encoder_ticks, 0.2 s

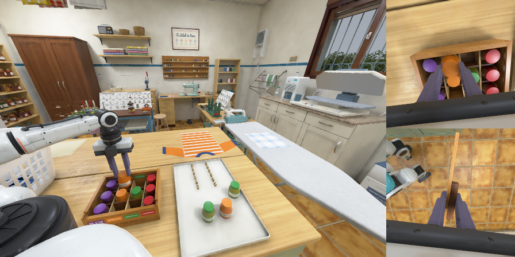R joints 147 64 -119 118 121 -101 4, 339 -300 296, 0 -1 -100, 73 -69 0, 19. L joints 86 118 -84 108 93 -91 47, 215 595 125, 0 0 -100, 84 -55 0, 38. Torso joints 390. Base. Head 46 25. Camera 135 66 543, 63 65 -42, 72 -70 0
3725,2779,699,3386,3429,894,2089,19,3025,3389,1090,3275,3103,1007,2582,38,390,0,0,2048,2568,2328

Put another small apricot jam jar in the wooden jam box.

3724,2780,699,3388,3428,896,2090,0,3041,3390,1031,3277,3081,1049,2582,0,392,0,0,2048,2566,2329
